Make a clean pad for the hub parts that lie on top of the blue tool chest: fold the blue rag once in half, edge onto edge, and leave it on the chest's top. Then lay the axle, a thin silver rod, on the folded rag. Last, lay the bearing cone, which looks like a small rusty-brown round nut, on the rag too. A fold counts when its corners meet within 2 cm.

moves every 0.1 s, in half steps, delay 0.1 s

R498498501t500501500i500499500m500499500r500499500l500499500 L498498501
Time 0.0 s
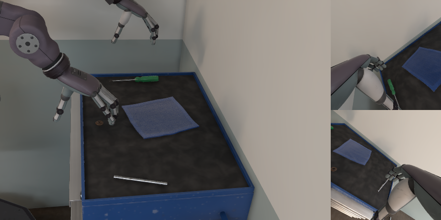C533 R469649465500600500598500519114t515476637i521609641m504609641r487610636l472611618e353576457 L491643577500600500402500481114t515524637i521391641m504391641r487390636l472389618e377588608

R503500509t500511502i500488500m500488500r500488500l501490503
R513504521500498500500t500512502l501489502
R529510543500496500500t500517501i500489500m500488500r500488500l500485501
R548516566500494500500t500514500i500488500m500488500r500488500l500488500
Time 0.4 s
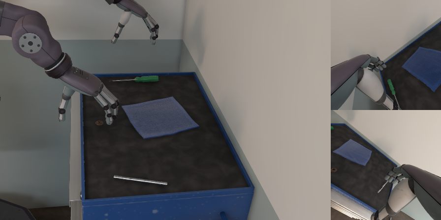C533 R470649467500600500598500519097t515487639i521598641m504598641r487599636l473600621e354576457 L491643577500600500402500481114t515524637i521391641m504391641r487390636l472389618e377588608

R563522586500492500500t500512500i500488500m500488500r500488500l500488500
R573524598499490498500t500512500i500488500m500488500r500488500l500488500
R578524605499490498500t500511500i500488500m500488500r500488500l500488500 L496498501
R578526607499490498500t500510500i500488500m500488500r500488500l500488500
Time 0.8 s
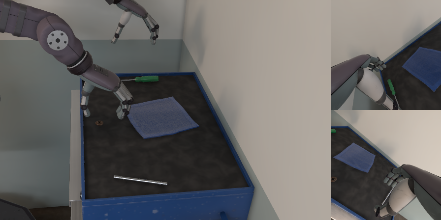C533 R480653481500600500597501524065t515504640i521584641m504584641r488584636l473583621e365577458 L491643577500600500402500481114t515524637i521391641m504391641r487390636l472389618e378588608

R578526607502490499500t500507500i500488500m500488500r500488500l500495500
R579526608502490499500t500505500i500495500m500495500r500495500l500495500
R579526608501490497500t500499500i500499500m500500499r500496500
R580526606499492498500t500505500i500494499m500497499
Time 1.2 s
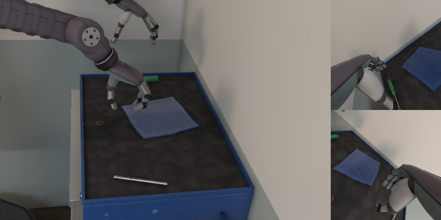C533 R494657498499600500596501529044t515513640i521571641m504572641r488572636l473574621e381580461 L491643577500600500402500481114t515524637i521391641m504391641r487390636l472389618e377587608

R578526607499492498500t499500500i500498500m500497500
R580528606499490498500t500502500
R578528607501490497500t501512498i500494498m500497499
R580528606501490497500t500501500i500501500m500500501
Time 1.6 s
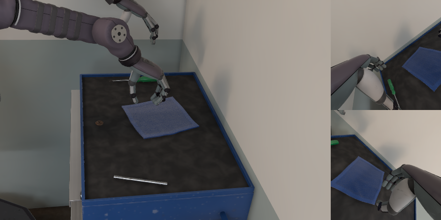C533 R507662516499600499594501534040t515514640i521569641m504569640r488570636l473573621e398586468 L491643577500600500402500481114t515524637i521391641m504391641r487390636l472389618e377587608

R578526607502490499500i500502500m500501500
R578526607502490499500i500504501
R578526607501490497500
R580530604499492498500
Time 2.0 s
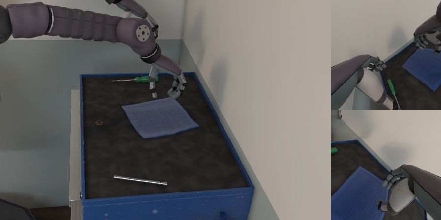C533 R520667534499600500592501540039t515515640i521569640m504570640r488570636l473573621e413596478 L491643577500600500402500481114t515524637i521391641m504391641r487390636l472389618e377587608

R570536595499492498500
R558546578499492498500
R539556554
R525562536
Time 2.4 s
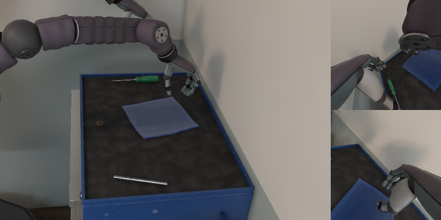C533 R532673549499600500590501544040t515515640i521569640m504570640r488570636l473573621e426610492 L491643577500600500402500481114t515524637i521391641m504391641r487390636l472389618e377587608

R513562521
R505556509502500499500
R501542502
hold
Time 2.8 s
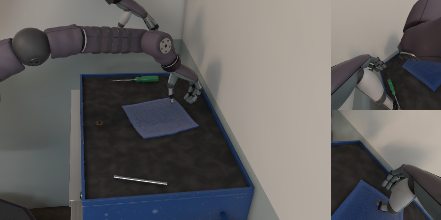C533 R535683552500600500589500545040t515515640i521569640m504570640r488570636l473573621e429617496 L491643577500600500402500481114t515524637i521391641m504391641r487390636l472389618e377587608

R497510499
hold
hold
hold
hold
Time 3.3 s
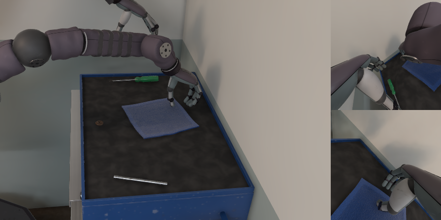C533 R535686552500600500589500545040t515515640i521569640m504570640r488570636l473573621e430618496 L491643577500600500402500481114t515524637i521391641m504391641r487390636l472389618e377587608

hold
R496496499
hold
hold
R496496499
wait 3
R498500501
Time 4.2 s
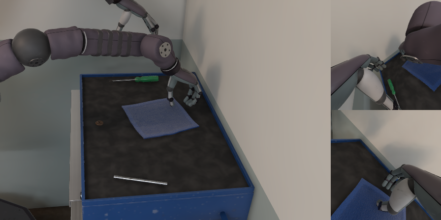C533 R534685552500600500589500545040t515515640i521569640m504570640r488570636l473573621e430618496 L491643577500600500402500481114t515524637i521391641m504391641r487390636l472389618e377587608

R501506502
R501512504
R501518504
R501520502
R498518501
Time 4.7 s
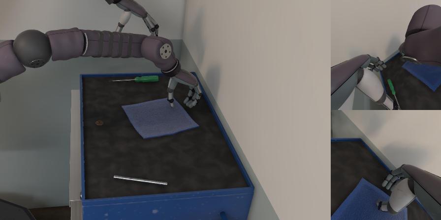C533 R535687553500600500589500545040t515515640i521569640m504570640r488570636l473573621e430619497 L491643577500600500402500481114t515524637i521391641m504391641r487390636l472389618e377587608

R497516499
R497512499
R497510499
hold
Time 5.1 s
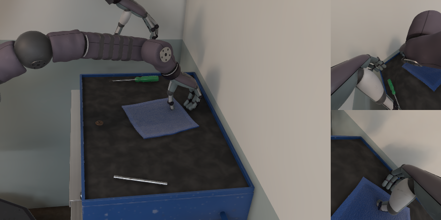C533 R535690553500600500589500545040t515515640i521569640m504570640r488570636l473573621e431620497 L491642577500600500402500481114t515524637i521391641m504391641r487390636l472389618e377587608

Rt500499500
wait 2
Rt500504500i500496500m500496500r500495500l500495500
hold
R497506499i500496500m500496500r500495500l500495500
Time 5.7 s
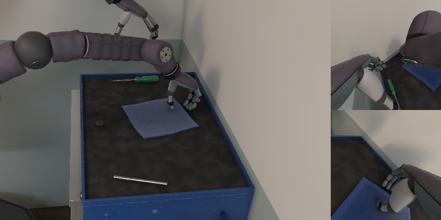C533 R535690553500600500589500545040t515515639i521569640m504570640r488570636l473573621e431620497 L491643577500600500402500481114t515524637i521391641m504391641r487390636l472389618e377587608

Rt500504500i500496500m500496500r500495500l500495500
Ri500496500m500496500r500495500l500495500
Rt500504500i500496500m500496500r500495500l500495500
R497504499t500499500i500495500m500496500r500495500l500495500
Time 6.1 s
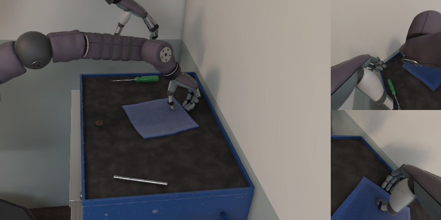C533 R535690553499600500589500545032t515516639i521563640m504563640r488562636l473564621e431620497 L491643577500600500402500481114t515524637i521391641m504391641r487390636l472389618e377587608

Rm500496500r500495500l500495500
Ri500495500m500496500r500495500l500495500
Ri500495500m500496500r500495500l500495500
Ri500495500m500496500r500495500l500495500
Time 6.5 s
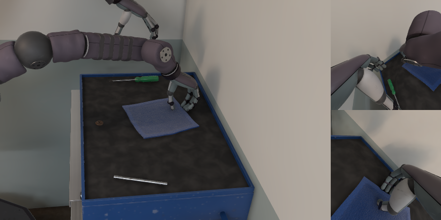C533 R535690553500600500589500545027t515516639i521558640m504558640r488556636l473558621e431620497 L491643577500600500402500481114t515524637i521391641m504391641r487390636l472389618e377587608

Ri500495500m500496500r500495500l500495500
Ri500495500m500496500r500495500l500495500
Ri500495500m500496500r500495500l500495500
Ri500495500m500495500r500495500l500495500
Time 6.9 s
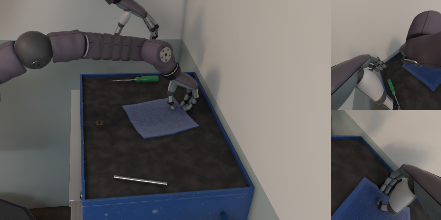C533 R535690553500600500589500545021t515516639i521551641m504553640r487549636l473552621e431620497 L491643577500600500402500481114t515524637i521391641m504391641r487390636l472389618e377587608

R497506499i500495500m500495500r500495500l500495500
Ri500495500m500495500
Ri500495500m500495500
R497504499m500495500
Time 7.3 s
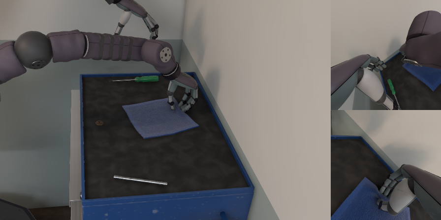C533 R535690553500600500589500545015t515516639i521546641m504548640r487544636l473546621e431620497 L491642577500600500402500481114t515524637i521391641m504391641r487390636l472389618e377587608

Rt500504501i500499500m499500500
Rt502521497i498491496m500497498
R497506499t503536490i497484490m501493495
Rt504543484i496479487m501488494
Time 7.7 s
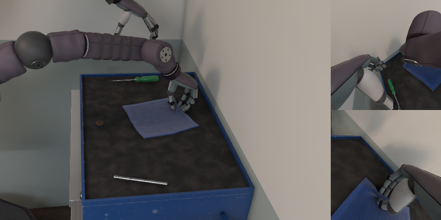C533 R535690553500600500589500545008t515520639i521542641m504544640r487543636l473545621e431620497 L491642577500600500402500481114t515524637i521391641m504391641r487390636l472389618e377587608

hold
Rt504539485
Rt504540485m503491496
Rt504540484
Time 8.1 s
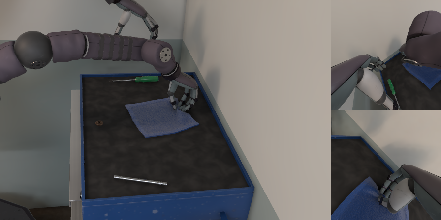C533 R535690553500600500589500545000t516526639i521542640m502540639r487543636l473545621e431620497 L491642577500600500402500481114t515524637i521391641m504391641r487390636l472389618e377587608

Rt503541483
Rm498490494
R496506501
R496502499501500496500
R493496498503500490500
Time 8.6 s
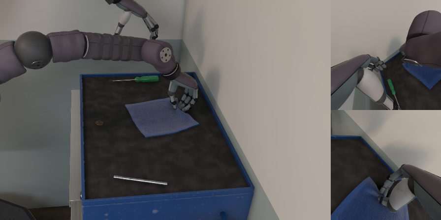C533 R535690553500600500589500545000t517526639i521542641m508541640r487543636l473545621e431620497 L491643577500600500402500481114t515524637i521391641m504391641r487390636l472389618e377587608

R490486497509500482500
R485474494512500473500t503540483
R482470491513500470500
R480474490514500472500
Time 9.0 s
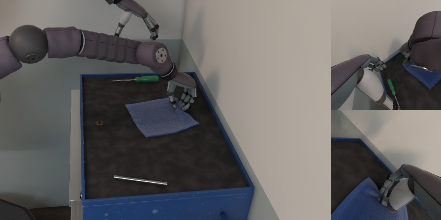C533 R535688553508600504589491544000t517527639i521543641m508541640r487543636l473545621e427614495 L491643577500600500402500481114t515524637i521391641m504391641r487390636l472389618e377587608

R476490491514498478500
R476496491513498481500
R473494490513500481500
R470484485513500475500
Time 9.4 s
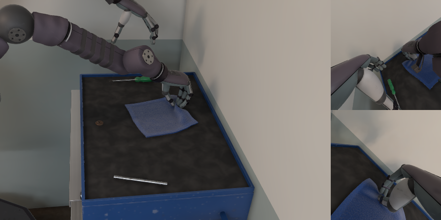C533 R532686552522597511586476544000t517527639i521543641m508542640r487543636l473545621e418603500 L491642577500600500402500481114t515524637i521391641m504391641r487390636l472389618e377587608

R468478479515502470500
R466476475514502466500
R466480474514502468500
R459488474512502473500
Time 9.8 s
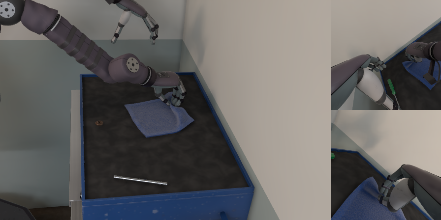C533 R528684550535591519582460541000t517527639i521544642m508542640r487543636l473545621e407599519 L491642577500600500402500481114t515524637i521391641m504391641r487390636l472389618e377587608

R451494472509502478500e464494537
R444498471507500483500e467490526
R439502470504500486500
R440504472503500490500
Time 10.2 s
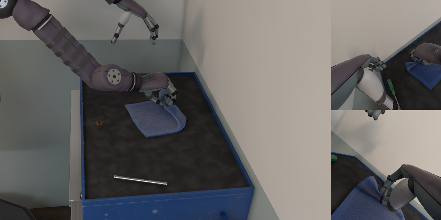C533 R521682546548584525575446537000t517528639i522544642m508542640r487543636l473545621e401598526 L491643577500600500402500481114t515524637i521391641m504391641r487390636l472389618e377587608

R439506474
R440508474
R440508474
R446510476
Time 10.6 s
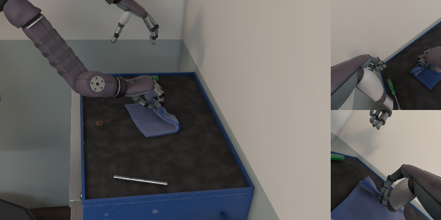C533 R512683542552582526573442537000t517528639i522544642m508542640r487543636l473545621e396594527 L491643577500600500402500481114t515524637i521391641m504391641r487390636l472389618e377587608

R453510480
R460512482e489494499
R466512486e492496503
R475510489e495498504
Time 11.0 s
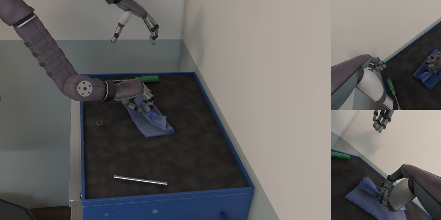C533 R504684538552582526573442537000t517528639i522544642m508542640r487543636l473545621e393592525 L491643577500600500402500481114t515524637i521391641m504391641r487390636l472389618e377587608

hold
hold
hold
hold
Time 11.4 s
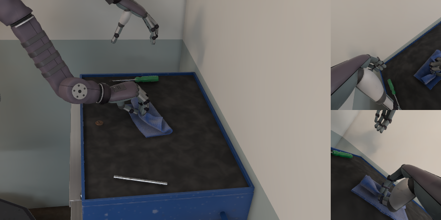C533 R501686537551582526573442537000t517528639i522544642m508542640r487543636l473545621e392591526 L491643577500600500402500481114t515524637i521391641m504391641r487390636l472389618e377587608

R497498499t502536486i496479487m497490494r500501500l500501500
Rt500522493i498494495m496500497r499508500l499507500
Rt499503499i500512500m497512500r500513500l500515500
Rt498493501i500517500m498515500r500517500l500517500
Rt498490501i500515498m498516500r501510500
Rt499491502i500509499r500507500l500506500
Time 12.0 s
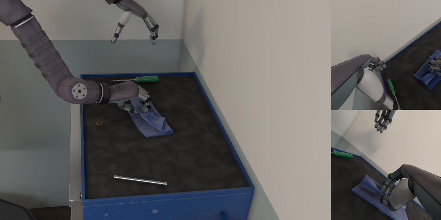C533 R501686537551582526573442537009t516530638i521555642m505554640r487555636l472559621e392591526 L491643577500600500402500481114t515524637i521391641m504391641r487390636l472389618e377587608

Rt500497500i500502499m499504500
Ri500499500m500499500
Rt500501500i500498500
R497498499t500501500i500501500m500501500r500498500l500498500
R492498496t500505500i500499500m501500500r500496500l500496500
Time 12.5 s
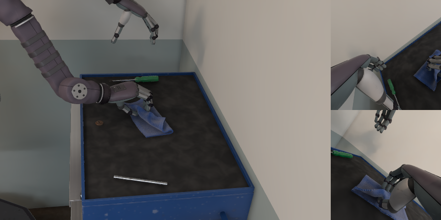C533 R501686537551582526573442537025t515522639i521562640m504562640r487562636l472565621e392591526 L491643577500600500402500481114t515524637i521391641m504391641r487390636l472389618e377587608

R488498496t501509498i500497499m501499499
R482496491t501509498
R480496490t500505499m500498500r500498500l500498500
R480496490t500500501
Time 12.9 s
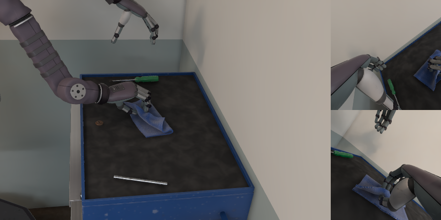C533 R500686536551582526573442537016t516530638i521560640m505561639r487558636l472561621e391591525 L491643577500600500402500481114t515524637i521391641m504391641r487390636l472389618e377587608

R485498492t499497501i500500501
Rr500498500l500498500
hold
hold
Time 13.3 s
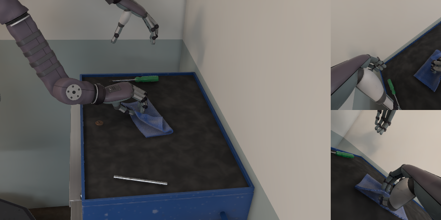C533 R497686535551582526573442537016t515529639i521559640m504560640r487557636l472559621e390590524 L491643577500600500402500481114t515524637i521391641m504391641r487390636l472389618e377587608

Rt500499500
R497498499
R487496494
R475492489
R467488484
R464482481499498503500
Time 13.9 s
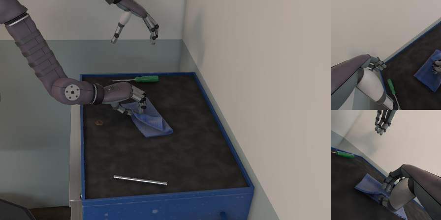C533 R496685534551582526573442537017t515527639i521559640m504560640r487555636l472558621e389589523 L491643577500600500402500481114t515524637i521391641m504391641r487390636l472389618e377587608

R472478480494492508500e476472462
R483474482488486515500t500495501i500502500m500502501r500507500l500507500
R493470485484480520500
R499466485481478525500
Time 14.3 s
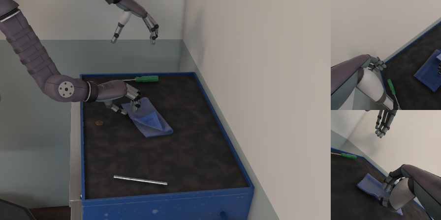C533 R491682532548584525574446541019t515526639i521560640m504560640r487557636l472559621e385584518 L491643577500600500402500481114t515524637i521391641m504391641r487390636l472389618e377587608

R506464481479476526500
R513464481477474527500
R518468479479476524500
R525470479480478522500e527502419
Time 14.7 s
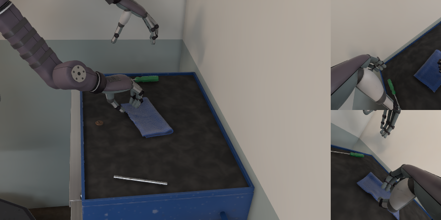C533 R491678529531593521574463556024t515523640i521561640m504562641r487562636l472565621e384579501 L491643577500600500402500481114t515524637i521391641m504391641r487390636l472389618e377588608

R529474480480478522500e537512460
R532480481479476524500
R531488479477474527500
R528492478477476527500
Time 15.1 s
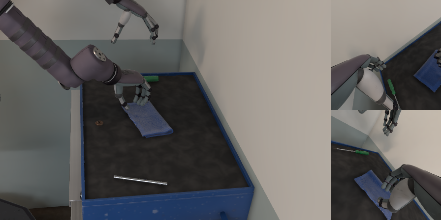C533 R496674526518598513569479569024t515523640i521561640m504562641r487562636l472565621e389580491 L491642577500600500402500481114t515524637i521391641m504391641r487390636l472389618e377587608

R523494480480480523500
R516494484486484520500
R509496490490490514500
hold
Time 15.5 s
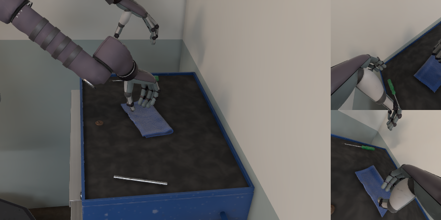C533 R500673522503600502562496578024t515523640i521561640m504562641r487562636l472565621e397585498 L491643577500600500402500481114t515524637i521391641m504391641r487390636l472389618e377587608

R501498497
hold
hold
R498498501
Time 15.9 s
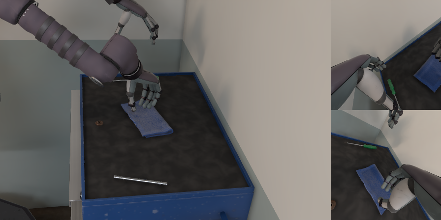C533 R500673521500600500560500580024t515523640i521561640m504562641r487562636l472565621e400586500 L491643577500600500402500481114t515524637i521391641m504391641r487390636l472389618e377587608

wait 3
R496498501
hold
R498498501
hold
hold
Rt500498500i500503501m500499499
Rt500489502i499514503m500491495r501494497l500499499
Rt500472502i497531503m501477472r502477481l500486493
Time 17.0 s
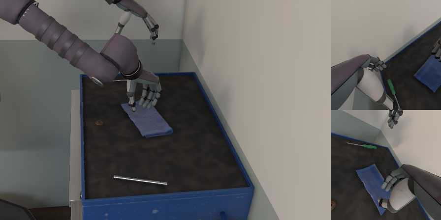C533 R500673522500600500560500580025t515522640i521562641m504562641r487562636l472565621e400586500 L491643577500600500402500481114t515524637i521391641m504391641r487390636l472389618e377587608

Rt500461499i495540500m501477456r503472460l501472476
Rt501468497i495533497m502485451r504478446l504470457
Rt501480495m501495473r502491460l503483453
Ri499506498m501498489l504495471
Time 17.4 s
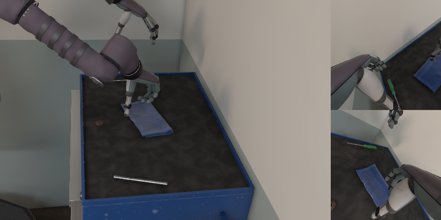C533 R500673522500600500560500580071t515484640i516604642m506536595r491532594l474536595e400586500 L491643577500600500402500481114t515524637i521391641m504391641r487390636l472389618e377587608

Rm500500494r500500492l502500490
Rm500501495r500501494l501500495
Rt499499500
Rr500501498
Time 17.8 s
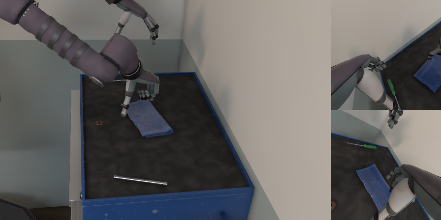C533 R500673522500600500560500580081t516476637i515609640m506535581r491531572l477531566e400586500 L491643577500600500402500481114t515524637i521391641m504391641r487390636l472389618e377587608

hold
Rt500501500i500498500
R499498496500498500500t500511502i500487500
R498500488500496500500t500514502
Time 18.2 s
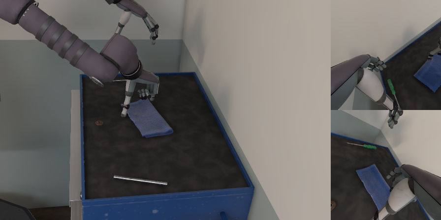C533 R500673522500600500560500580082t515475637i515609640m506535580r491532570l478531562e400586500 L491643577500600500402500481114t515524637i521391641m504391641r487390636l472389618e377587608

R501500477500494500500t500515502i500488500
R500502464500490500500i500488500
R504504448500488500500i500487498
R505504435500484500500t500501498i500488492
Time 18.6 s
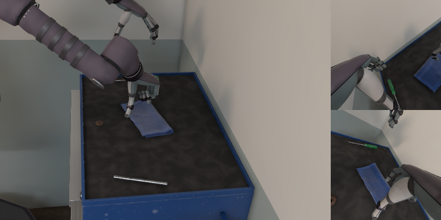C533 R501673519500600500558500582058t515491642i515592641m506535580r491532570l478531562e401587498 L491643577500600500402500481114t515524637i521391641m504391641r487390636l472389618e377587608

R506504424502482499500t500505498i500487484
R507506420502480499500t500508495i499489485
R505506416500480500500t500511490i500489491
R505506416500480500500t500511485i500489497
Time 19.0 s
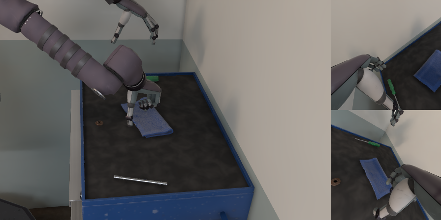C533 R502674507500600500550500587042t515498639i515574625m506535580r491532570l478531562e405589493 L491643577500600500402500481114t515524637i521391641m504391641r487390636l472389618e377587608

R507506415500480500500t500511486i501489500
R507506415500480500500t500512491i501495500
R507506415500478500500t500510496i500497500
R505506416500478500500t500506500
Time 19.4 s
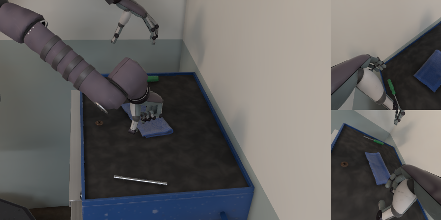C533 R504675493500600500539500592021t515513622i516562623m506535580r491532570l478531562e410593487 L491643577500600500402500481114t515524637i521391641m504391641r487390636l472389618e377587608

R505508416500480500500t500504499i501492497m500500498r500500499l500501499
R505506414500480500500t500501500i500499500m501500500r500500501l500501500
R507506415500480500500t501504500m500500501r500500501l500500501
R507506415500480500500t500502500i500499500m500500501r500500501l500500501
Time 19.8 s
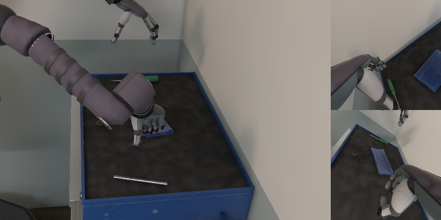C533 R505677479500600500528500596011t515520621i516558621m507535578r491532570l478532562e416599481 L491643577500600500402500481114t515524637i521391641m504391641r487390636l472389618e377587608

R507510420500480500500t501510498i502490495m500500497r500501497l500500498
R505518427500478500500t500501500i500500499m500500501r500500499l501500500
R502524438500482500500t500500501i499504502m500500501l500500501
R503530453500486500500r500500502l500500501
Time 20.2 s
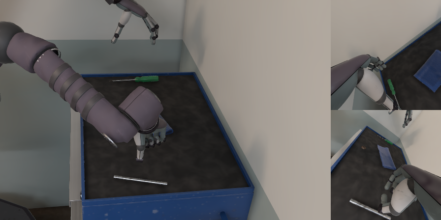C533 R507678466500600500516500599003t516527620i517554620m507535578r491533569l478532561e422607474 L491643577500600500402500481114t515524637i521391641m504391641r487390636l472389618e377587608

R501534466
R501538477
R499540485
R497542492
